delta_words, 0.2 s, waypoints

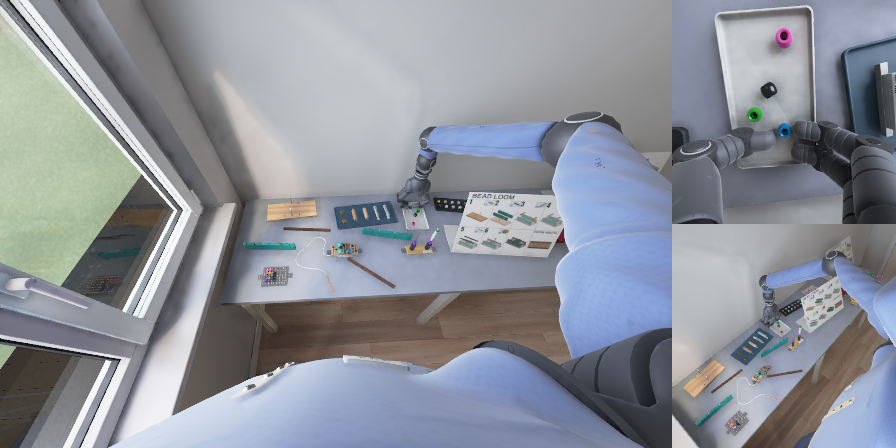R 368 836 751, -1 100 -9, -99 0 15, 19, tips 0 -22 158, 15 20 161, -15 19 160. Camera 844, 0 79 61, 100 0 0

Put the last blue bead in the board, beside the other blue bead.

R right 0 close 10t500505500i500494499m500496500
